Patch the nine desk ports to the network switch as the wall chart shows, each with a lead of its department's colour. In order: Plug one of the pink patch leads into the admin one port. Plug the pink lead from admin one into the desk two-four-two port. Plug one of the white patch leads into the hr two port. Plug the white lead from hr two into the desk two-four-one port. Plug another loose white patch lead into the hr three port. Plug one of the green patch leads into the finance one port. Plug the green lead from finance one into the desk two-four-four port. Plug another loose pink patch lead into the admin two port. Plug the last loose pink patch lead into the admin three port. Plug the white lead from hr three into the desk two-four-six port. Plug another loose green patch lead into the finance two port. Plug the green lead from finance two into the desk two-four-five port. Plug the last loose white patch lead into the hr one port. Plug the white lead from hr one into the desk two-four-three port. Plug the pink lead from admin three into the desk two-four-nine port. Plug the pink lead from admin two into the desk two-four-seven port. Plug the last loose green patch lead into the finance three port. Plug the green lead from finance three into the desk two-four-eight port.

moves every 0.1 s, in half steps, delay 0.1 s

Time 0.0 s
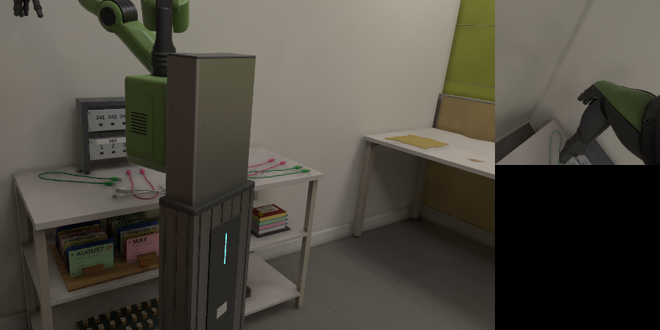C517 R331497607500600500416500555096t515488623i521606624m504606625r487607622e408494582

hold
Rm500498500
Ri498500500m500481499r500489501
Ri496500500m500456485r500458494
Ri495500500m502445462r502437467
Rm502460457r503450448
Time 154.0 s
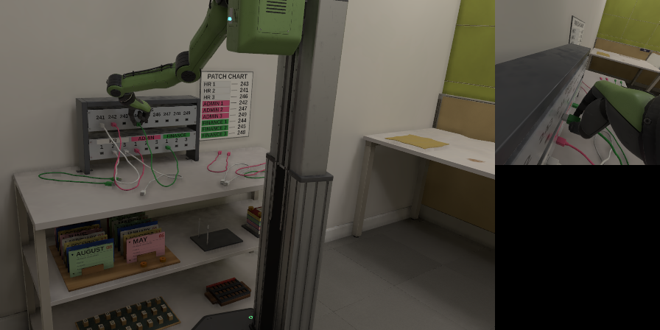C517 R398597686484592535583493556004t517533624i516558626m507545563r490543556e453533643

R494500509498500501500
R493498508
R493498508
R493498508
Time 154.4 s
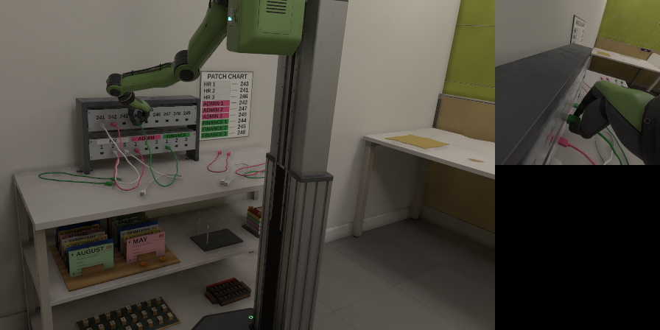C517 R397597688484592534583494556004t516533624i516558626m507545563r490543556e452532643

Rt502517494i503481492
Rt503521492i504477490
Rt503524490i505474488
Rt504528488i506471486
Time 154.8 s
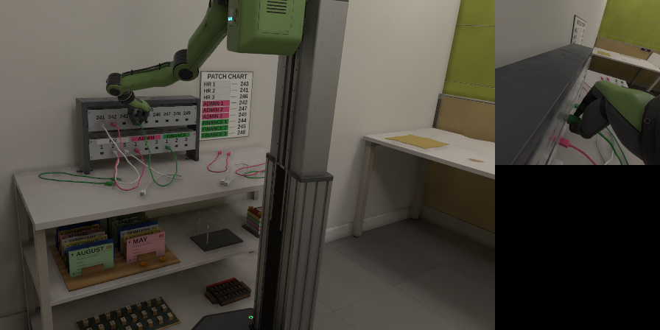C517 R397597688484593534583494555003t516533624i516558626m507545563r490543556e451532643

R497500502500498500500t504532485i507467482
R492500506498498501500t504533484i507465481
R488500511
R485498514497500502500
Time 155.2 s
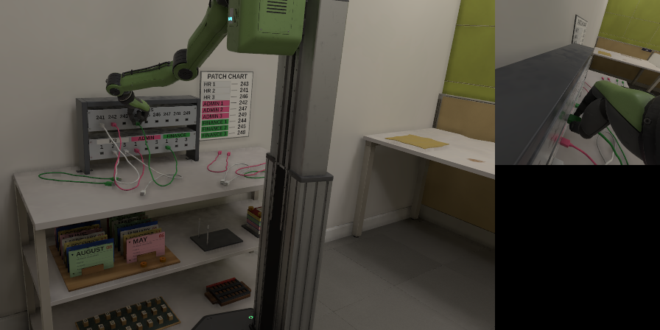C517 R396597689484593534583494556002t516534624i516558626m507545563r490543556e451532643

R484498515497498502500
R481500517
R479500519497496502500
R481500515
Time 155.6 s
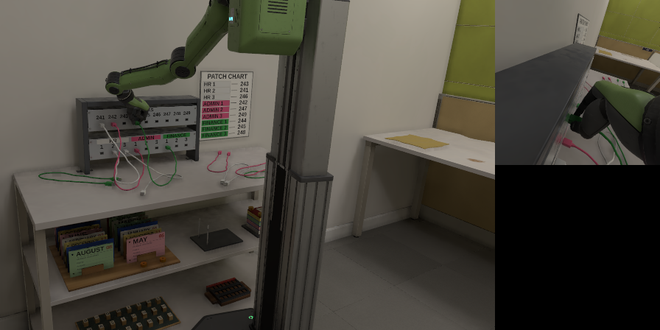C517 R395597691483594531582496557002t513535623i516559626m507545563r490543556e448530642

Rt506531485i508463480
hold
hold
R483500513500498503500
R481500515
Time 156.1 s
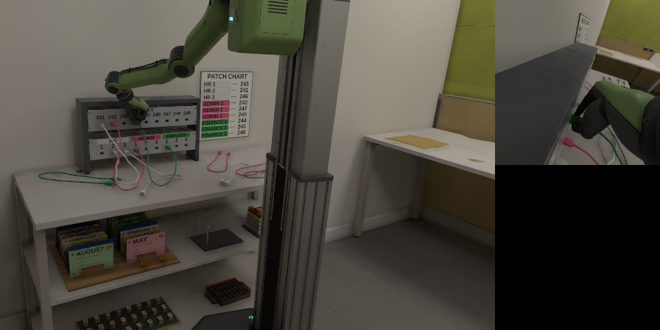C517 R395597691483594531582496557002t512536623i515560626m507545563r490543556e447529642

R481500515
R483500513501496504500
hold
hold
